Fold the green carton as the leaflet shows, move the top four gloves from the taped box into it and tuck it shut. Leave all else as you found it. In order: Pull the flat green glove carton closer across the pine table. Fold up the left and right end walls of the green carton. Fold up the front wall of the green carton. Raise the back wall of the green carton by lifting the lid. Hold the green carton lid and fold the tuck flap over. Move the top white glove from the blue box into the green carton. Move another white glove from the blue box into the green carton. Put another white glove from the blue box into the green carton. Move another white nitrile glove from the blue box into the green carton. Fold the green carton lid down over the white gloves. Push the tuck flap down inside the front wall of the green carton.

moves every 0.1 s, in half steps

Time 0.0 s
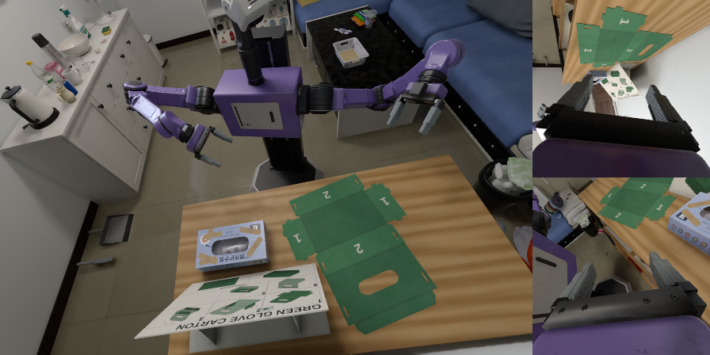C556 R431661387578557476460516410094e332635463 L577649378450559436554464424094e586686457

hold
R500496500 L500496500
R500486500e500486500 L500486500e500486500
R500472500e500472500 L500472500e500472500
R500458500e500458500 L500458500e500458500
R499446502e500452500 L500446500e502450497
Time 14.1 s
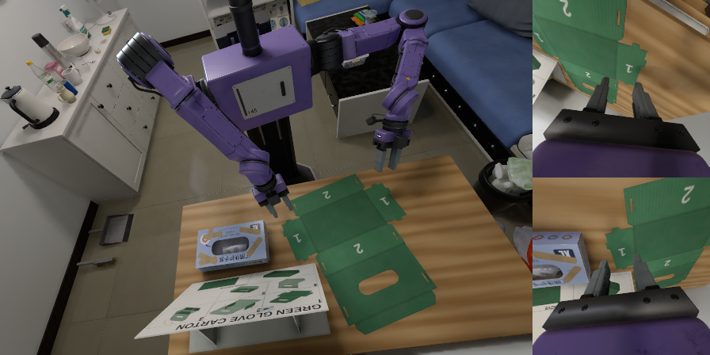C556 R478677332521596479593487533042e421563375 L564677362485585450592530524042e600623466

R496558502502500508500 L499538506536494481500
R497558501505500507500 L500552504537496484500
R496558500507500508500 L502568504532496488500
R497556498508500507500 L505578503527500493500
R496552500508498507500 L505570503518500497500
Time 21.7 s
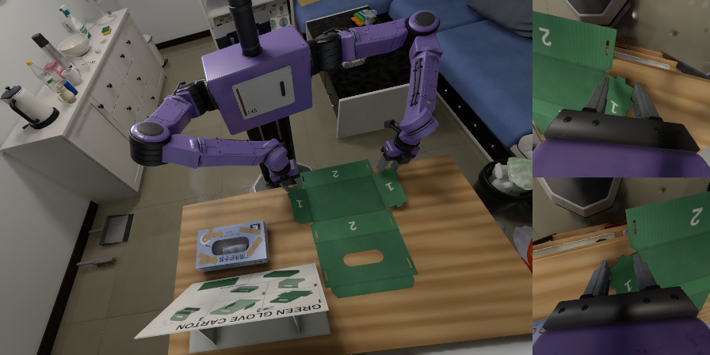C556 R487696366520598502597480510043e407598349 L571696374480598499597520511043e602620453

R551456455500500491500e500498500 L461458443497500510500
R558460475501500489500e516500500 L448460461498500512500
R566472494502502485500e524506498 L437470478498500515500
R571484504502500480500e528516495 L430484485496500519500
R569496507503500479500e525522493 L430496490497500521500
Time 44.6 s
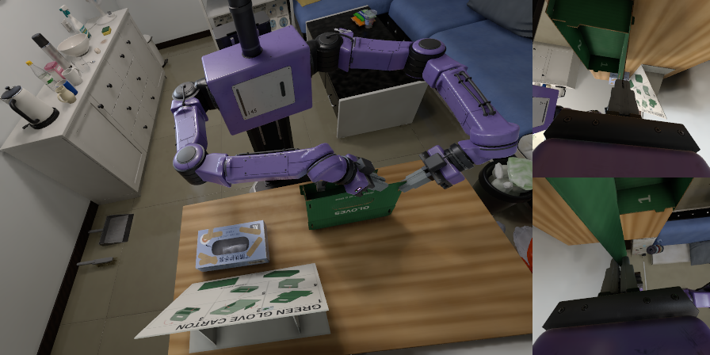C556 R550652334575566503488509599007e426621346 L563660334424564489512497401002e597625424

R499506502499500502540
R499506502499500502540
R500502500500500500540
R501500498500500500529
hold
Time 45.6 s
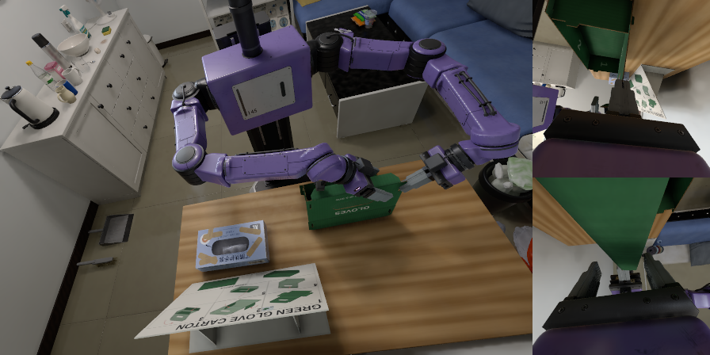C556 R549651334575567503488509599076e425620346 L563660334424564489512497401002e597625424

R437428510504512505500
R409442515508522507500
R391472521510532510500e402446499
R384492521514536512500e398454506
R384504521514538515500e405456513
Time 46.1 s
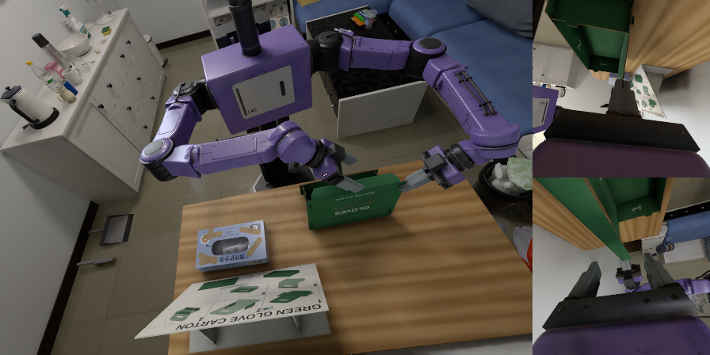C556 R532641337572569495503504600076e407609346 L563660334424564489512497401002e597624424

R384508521514538515500e408458519
R387512521513538517500e418462522
R391516521512538519500
R400518519513538521500
R407520518513536526500
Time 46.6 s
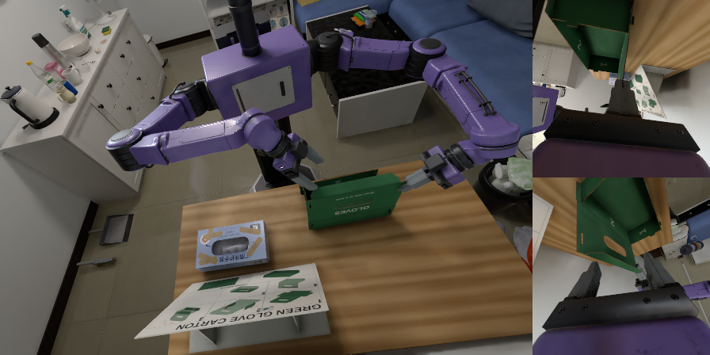C556 R507643342560578483532496595076e389601351 L563660334424564489512497401002e597624424

R413522515512534528500e467466522
R417524512512534528500e475470520
R417526508512534528500e480474519
R417528501512534528500e478478518
R416532494511536525500e474486517
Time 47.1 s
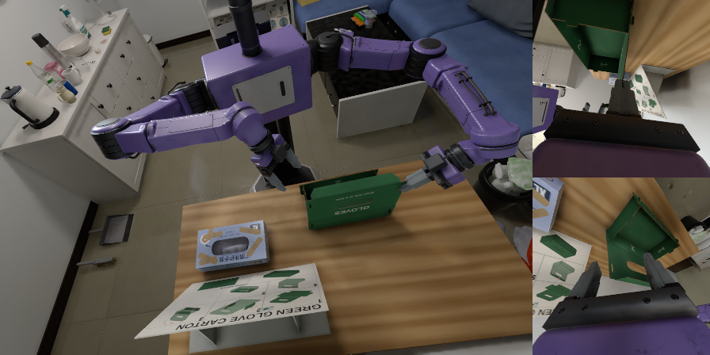C556 R486649345537590478559496581076e382594356 L563660334424564489512497401002e597624424

R413538483511538520500
R409544469511540518500
R405550453509542512500
R405554441509542508500e448530519
R405558436510542506500e446538518
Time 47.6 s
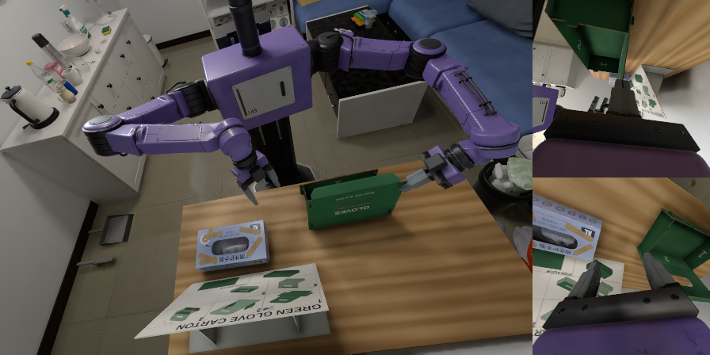C556 R466659337519595477580498559076e373596360 L563660334424564489512497401002e597624424

R405558436510542506500e452538519
R405558436508542507500e457536519
R405556436508544507500
R405558436508544507500
R410554439507540504500
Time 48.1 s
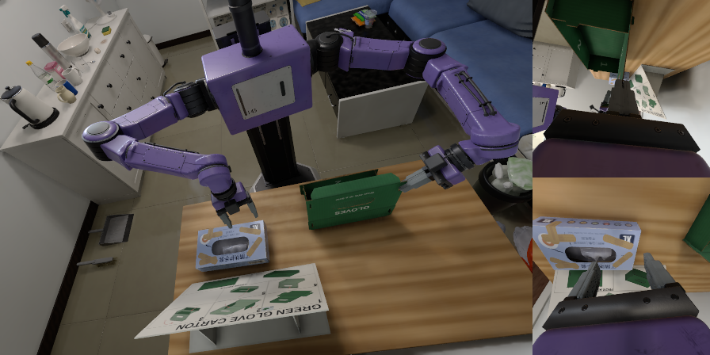C556 R445672324508598479595498530076e363604364 L563660334424564489512497401002e597624424

R420548447507536504500
R437538457505530503500
R452530468504522505500
R471518479501514503500
R484510491e494510503
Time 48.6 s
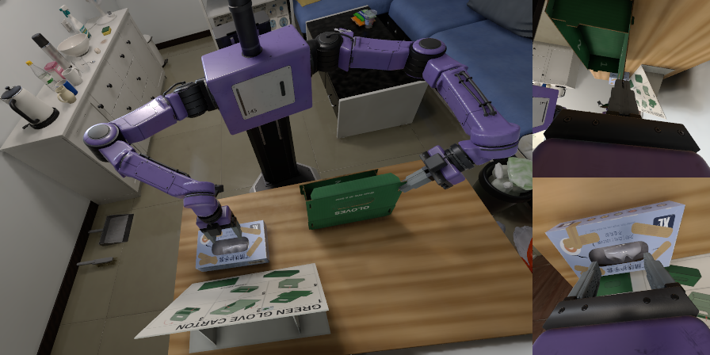C556 R431680315502598483600500509076e360607366 L563660334424564489512497401002e597624424

R495502497
hold
hold
R499500490500500500474
R498506483502498501500
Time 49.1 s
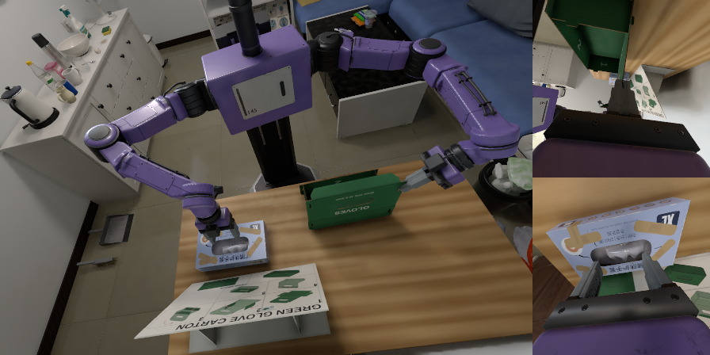C556 R430681314501598482600500508071e360608367 L563660334424564489512497401002e597624424

R498534483506498501500
R500564491512500500500
R501568498513500501500
R500554500512500500500
R500540500
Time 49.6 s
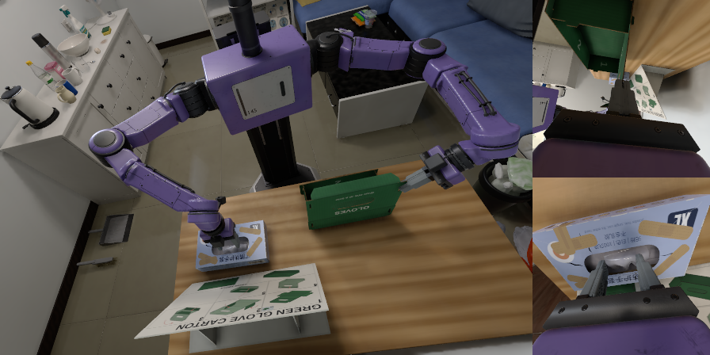C556 R430690312501599489600500508050e364610362 L563660334424564489512497401002e597624424

R500536500e507516492
R499528502502500501500e503516495
R500518500
R500508500
hold
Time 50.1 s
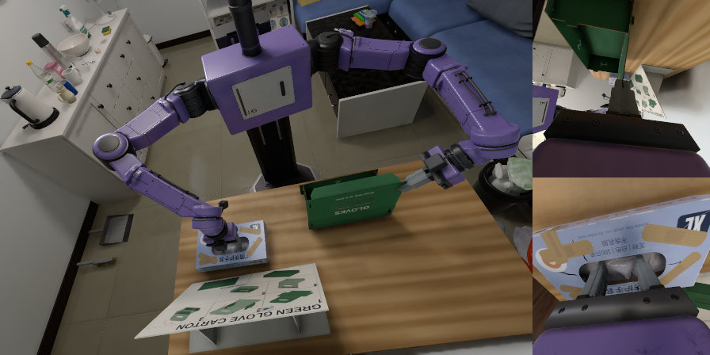C556 R430697312501600492600500508050e365613361 L563660334424564489512497401002e597624424

hold
hold
hold
R500500500500500500490
R500500500500500500490
R500500500500500500490
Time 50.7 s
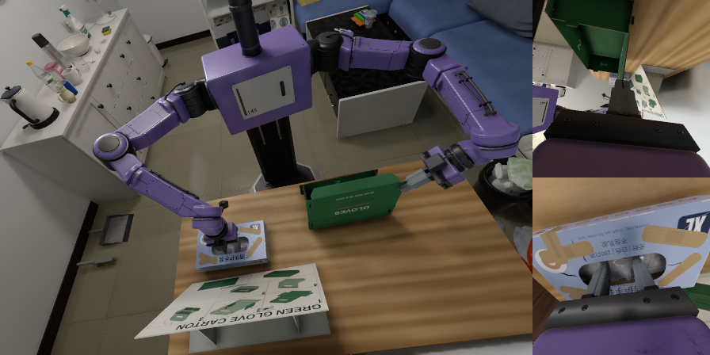C556 R430697312501600491600500508040e365613361 L563660334424564489512497401002e597624424

R500500500500500500490
R500500500500500500490
R500500500500500500490
R500500500500500500490
R500500500500500500490
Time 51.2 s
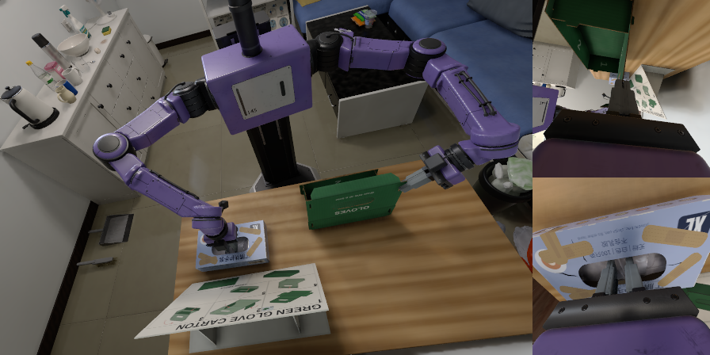C556 R430697312501600491600500508018e365613361 L563660334424564489512497401002e597624424

R500500500500500500491
R500500500500500500495
hold
hold
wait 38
R500498500500492500500
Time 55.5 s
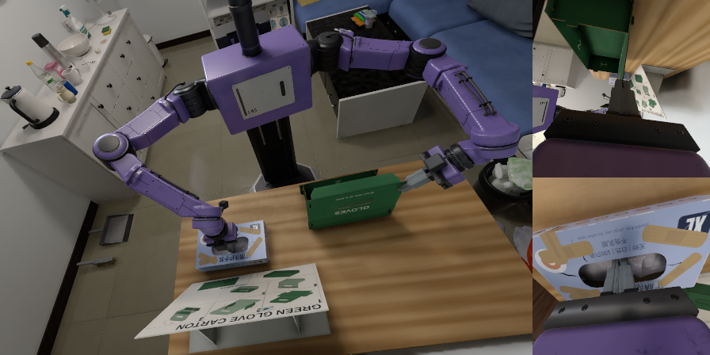C556 R430697312501600491600500508003e365613361 L563660334424564489512497401002e597624424

R500496500500478500500
R500494500500464500500
R500494500500456500500
R500494500500452500500
R500494500500452500500
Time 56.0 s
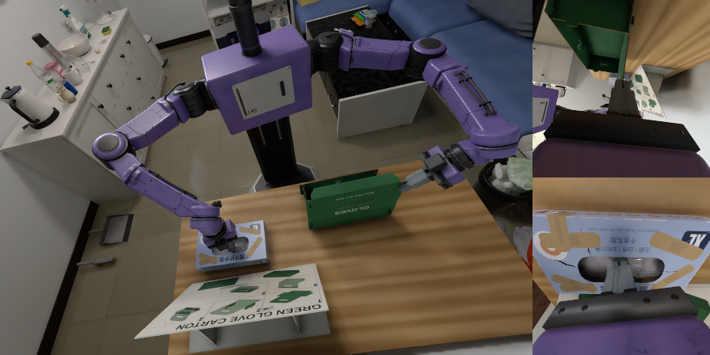C556 R430696312503600492594500533003e364613362 L563660334424564489512497401002e597624424

R500492500500452500500
R500490500500454500500
R500488500500454500500e493508505
R500486500500454500500
R500482500500454500500
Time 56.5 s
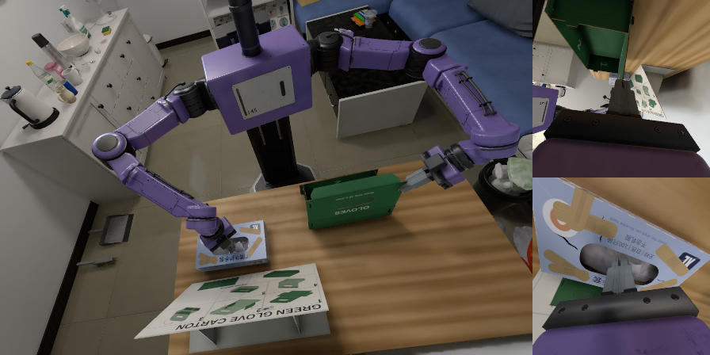C556 R430694312506600494576500565003e362614363 L563660334424564489512497401002e597624424

R500478500500454500500
R500468500500454500500
R500458500500454500500
R500448500500452500500
R500442500500452500500
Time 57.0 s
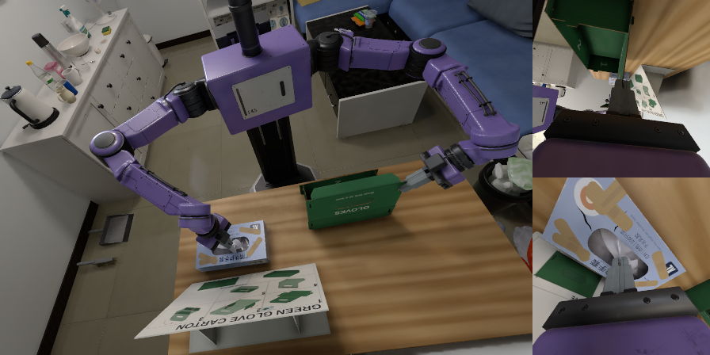C556 R430686312508600496548500588003e361613364 L563660334424564489512497401002e597624424

R500450500500460500500
R500468500
R499488502500490500500
hold
hold
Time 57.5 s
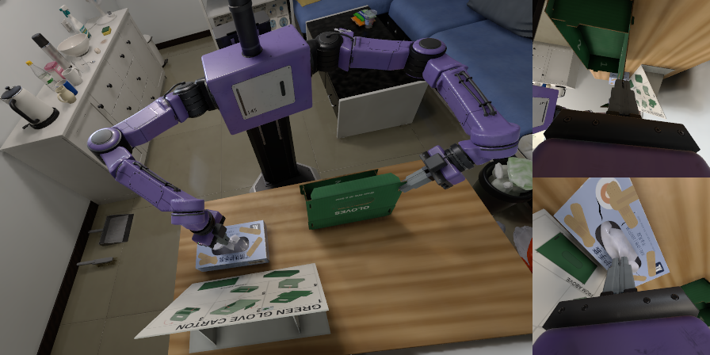C556 R430679312509600497531500595003e361611365 L563660334424564489512497401002e597624424

hold
R500456500499502497500e493494508
R503412502499502495500e490484513
R515382511498506492500e492474514
R529386521499512490500e496470511
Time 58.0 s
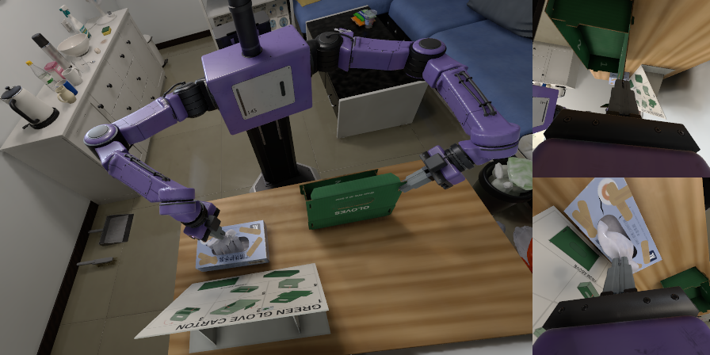C556 R431665313512599496533500594003e359609367 L563660334424564489512497401002e597624424

R555414541497524489500e500470507
R578446556498534487500e510472499
R592474569498540487500e516474493
R597488572501542487500e525476484
R599496573501542487500
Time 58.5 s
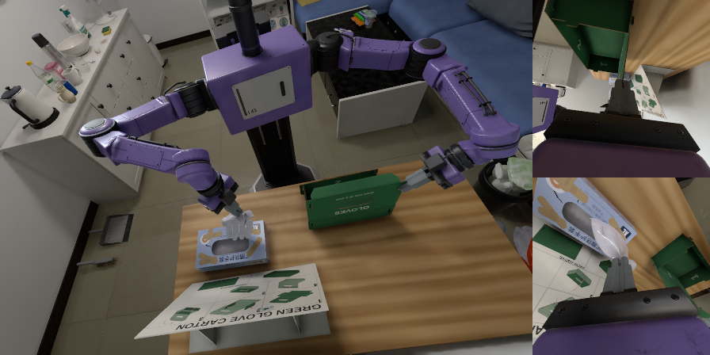C556 R449655325519598489557498582003e362602366 L563660334424564489512497401002e597624424

R599498573499542486500
R599498573499542486500
R599498573499542486500e561458475
R603498570499540486500e575452474
R607498566499538486500e589450473
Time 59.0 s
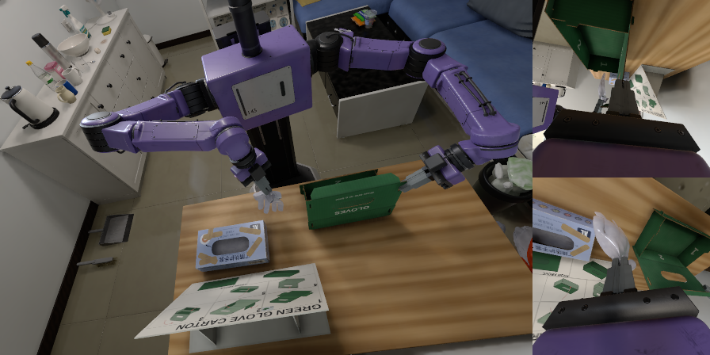C556 R472654341524595481580492559003e374593361 L563660334424564489512497401002e597624424

R614500554501536487500e607450474
R621500542502532488500e620456476
R628502527503526490500e628466481
R631502517503520490500e630478487
R632502511503518490500e628488495
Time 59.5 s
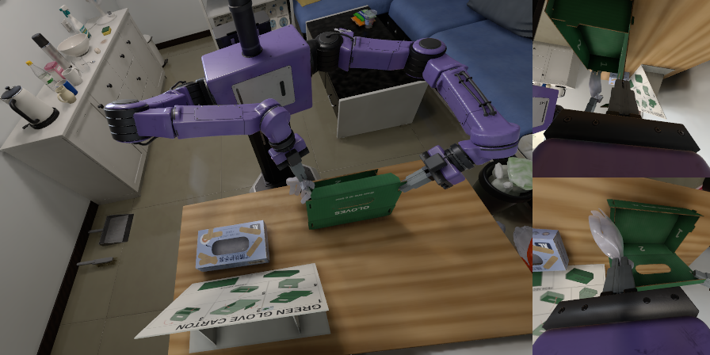C556 R496655348525594477590486542003e401584356 L563660334424564489512497401002e597624424

R631502508503518490500e625498500
R631502508505518491500e622506508
R631502508505518491500e621512514
R631504508503518490500e619518522
R628512509503518490500e617526525
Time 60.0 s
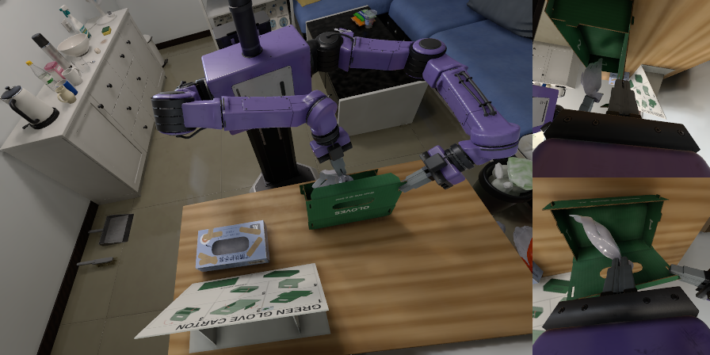C556 R528656349527593476594479526003e429585357 L563660334424564489512497401002e597624424

R614538505502516492500e605538526
R593566502502512492500e589550518
R558598499e562556508
R526616494500504496500e539558497
R506626494e526560492
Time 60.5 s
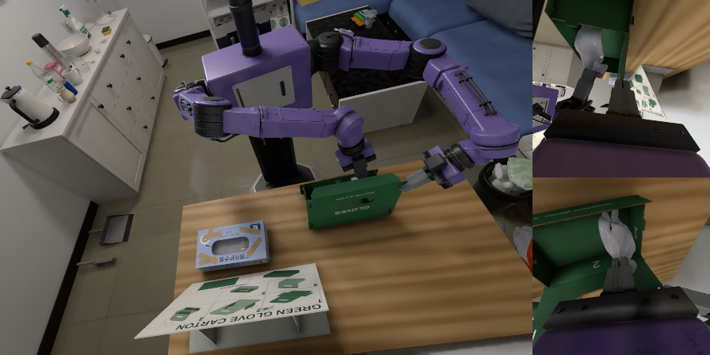C556 R543674350528593475595476519003e448595360 L563660334424564489512497401002e597624424

R497626494e519560490
R496614495e519554495
R496598495e515546497
R498572496e512534500
R499548497e507526500
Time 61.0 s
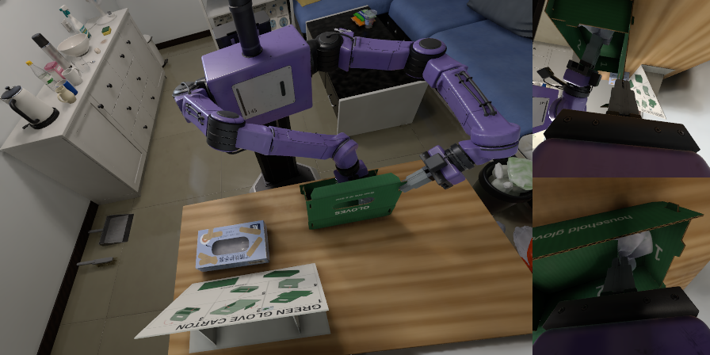C556 R543696349529593475595475519003e452607359 L563660334424564489512497401002e597624424

R498526499
hold
hold
hold
R500496500500500500540
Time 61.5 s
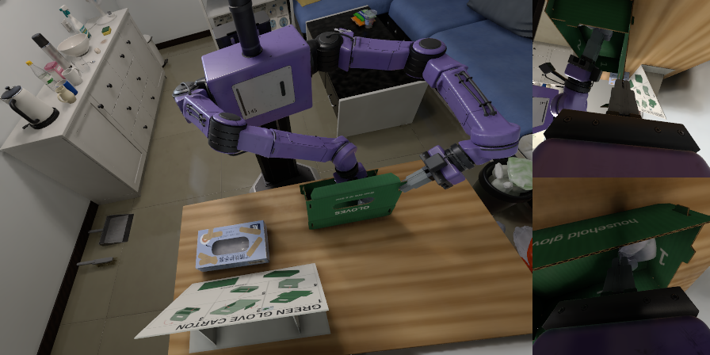C556 R543698349529592475595475519003e452608359 L563660334424564489512497401002e597624424

R500484500500500500540
R494448503500500500540
R482412508500500500510e469444494
R466388511e451424493
R448390510e439424490
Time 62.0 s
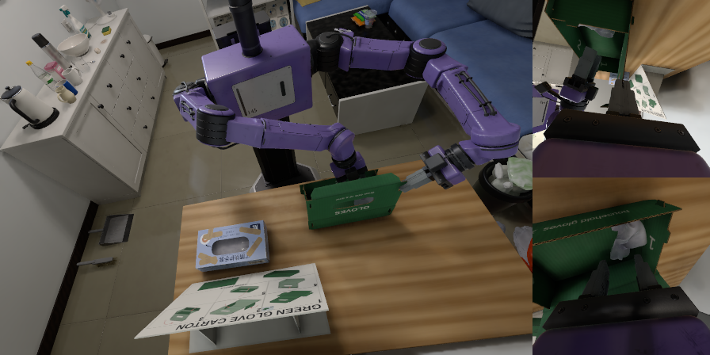C556 R540685350529592475595475519046e447600359 L563660334424564489512497401002e597624424

R422414504e420428487
R399444500501500503500e404442482
R379470493502500504500e394454481
R372486491e390466483
R370496490502500504500e386474486
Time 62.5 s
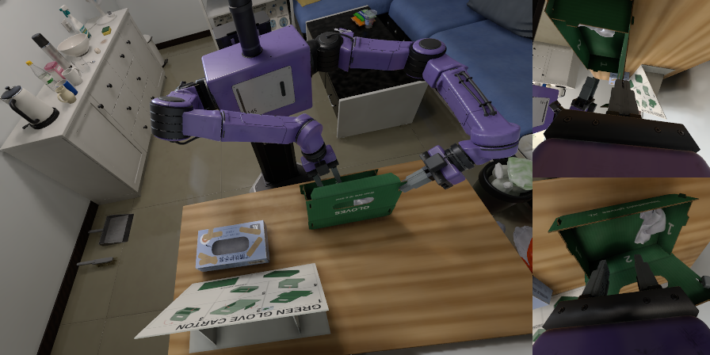C556 R515672349529593475595476519046e426587355 L563660334424564489512497401002e597625424

R370498490502502504500e385482492
R370498490504502505500e381488499
R369500487e377494506
R369502480503500506500e377502513
R371506472502502508500e380512517
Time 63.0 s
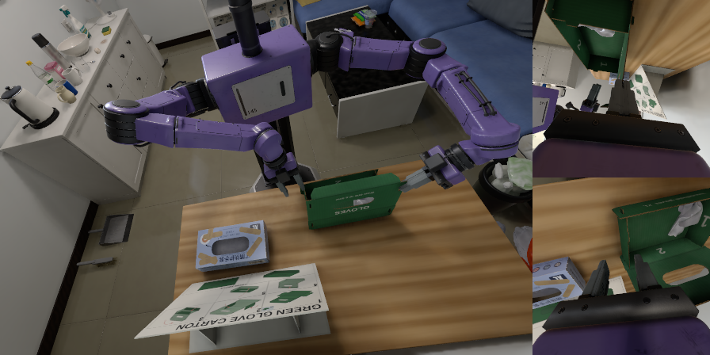C556 R486672346526594477596477518046e399584356 L563660334424564489512497401002e597624424

R377510457503504511500e390522520
R382514444504504514500e400528521
R386518433505504515500e416532521
R390520426504506516500e426530520
R392520422504506516500e438530520
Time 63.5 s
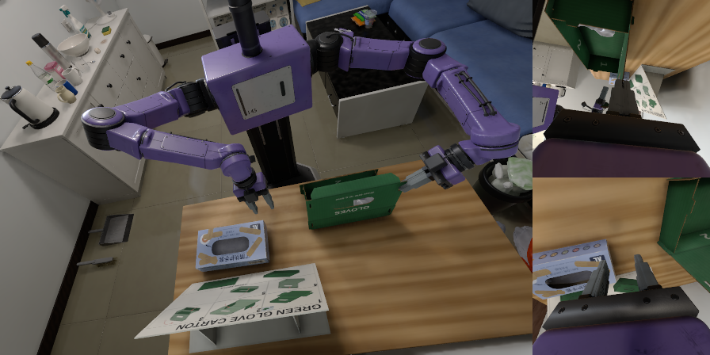C556 R463675335518596479598485515046e377590361 L563660334424564489512497401002e597624424

R392520422504506516500e444528521
R392520422503506515500e451528521
R392520422503506515500e460526518
R402518430503506515500e469522514
R415516440502504513500
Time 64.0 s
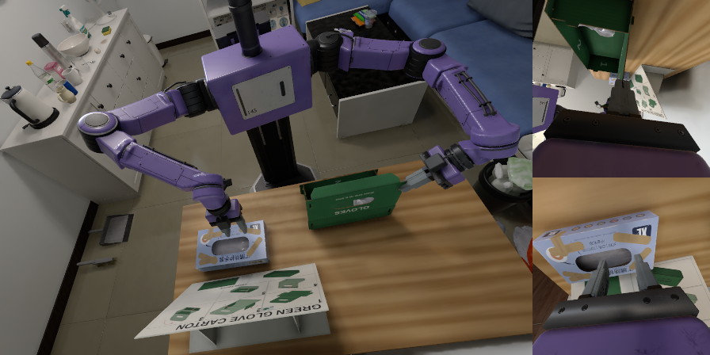C556 R438679317506598482599496510046e366596365 L563660334424564489512497401002e597624424

R436512454501504510500
R453510466502502508500
R472504480501502505500
hold
R497500498
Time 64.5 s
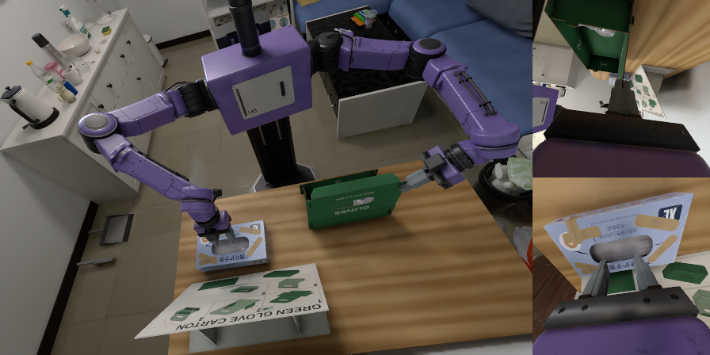C556 R430681312502599483600500508046e364598366 L563660334424564489512497401002e597624424

hold
hold
R500536500504500500500
R499568497511498501500e519522474
R499586497513498501500e525530468
R499578497512498500500e526528471
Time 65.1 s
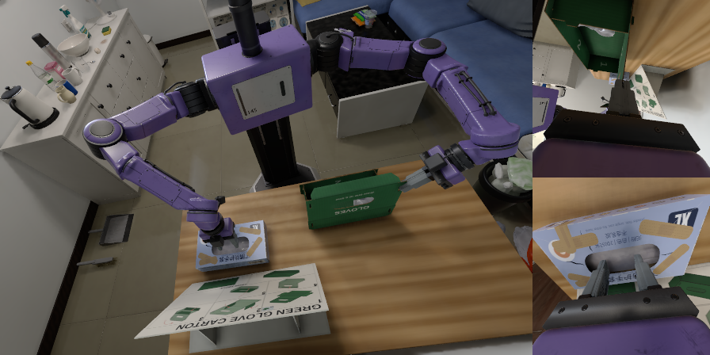C556 R430690311501599488600500509046e367601362 L563660334424564489512497401002e597624424

R500562500507500500500e518522480
R499546502e512518486
R499530502e508516491
R500518500
R500510500
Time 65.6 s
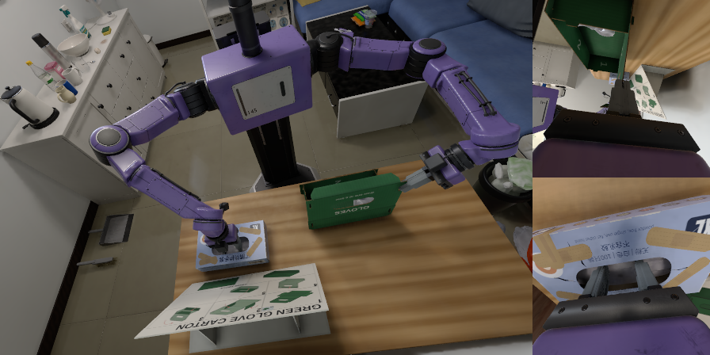C556 R430700311501600491600500509046e370605359 L563660334424564489512497401002e597624424

hold
hold
hold
R500500500500500500490
R500500500500500500490
R500500500500500500490
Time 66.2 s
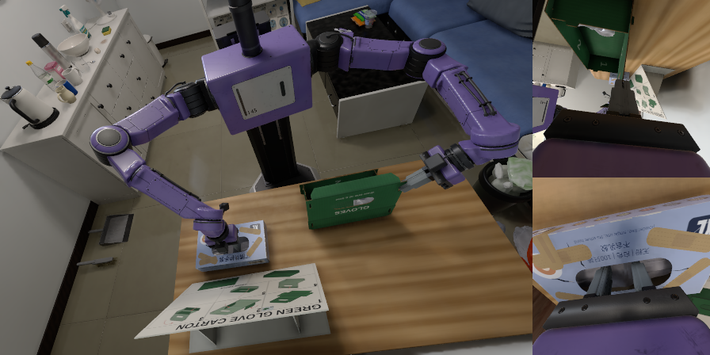C556 R430700311501600491600500509031e370605359 L563660334424564489512497401002e597624424

R500500500500500500490
R500500500500500500490
R500500500500500500490
R500500500500500500490
R500500500500500500492
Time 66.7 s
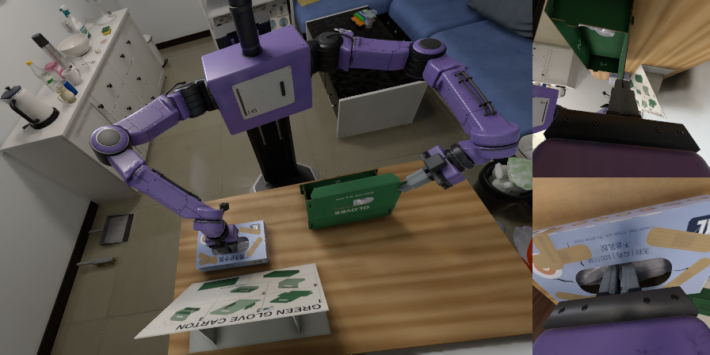C556 R430700311501600491600500509006e370605359 L563660334424564489512497401002e597624424

R500500500500500500495
hold
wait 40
R500498500500492500500
R500496500500476500500
R500492500500462500500
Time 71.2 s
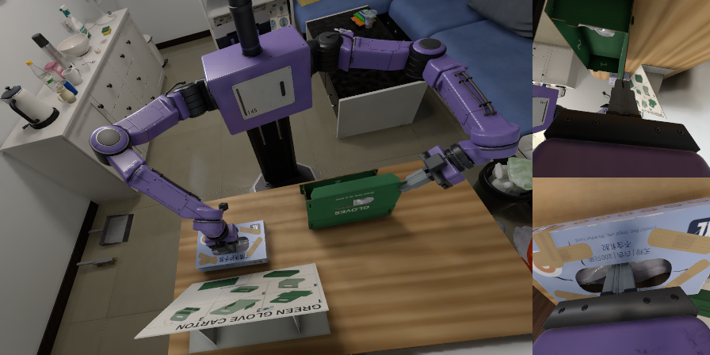C556 R430700311501600491599500514003e369605359 L563660334424564489512497401002e597624424

R500490500500454500500
R500488500500452500500
R500488500500452500500
R500486500500454500500e487510506
R500486500500454500500
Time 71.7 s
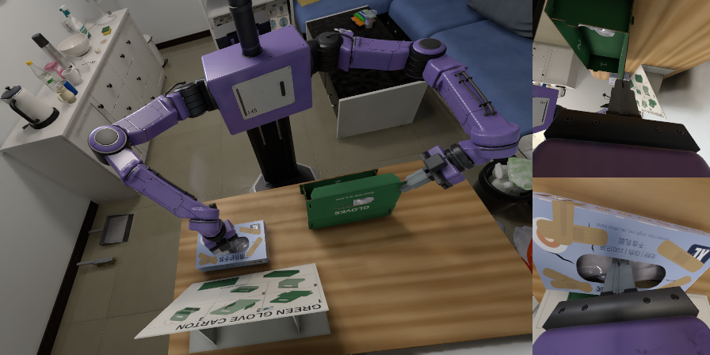C556 R430698311505600492587500549003e367606361 L563660334424564489512497401002e597624424

R500482500499454502500
R500480500499454502500
R500474500500454500500
R499468502500454500500
R500460500500454500500
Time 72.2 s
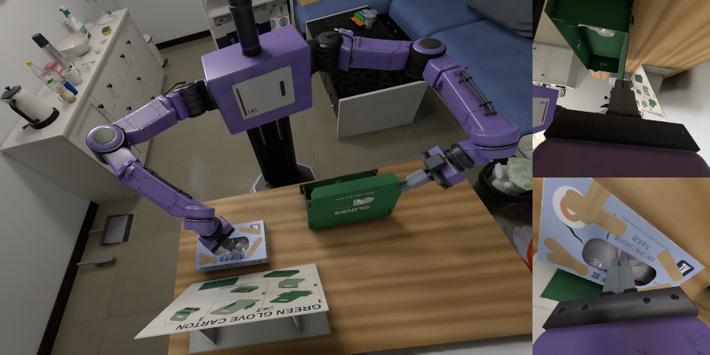C556 R430693311507600494567500574003e365606363 L563660334424564489512497401002e597624424

R500452500500452500500e490498510
R500444500500454500500e490498510
R500442500500454500500
R500450500500462500500
hold
